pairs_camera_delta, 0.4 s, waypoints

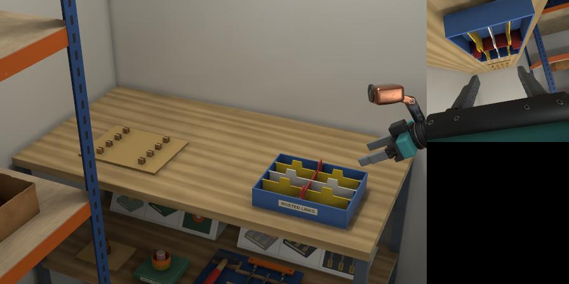R 370 27 1544, -74 32 59, -44 43 -79, 71. Camera 944, -2 -88 -48

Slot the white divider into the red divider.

done
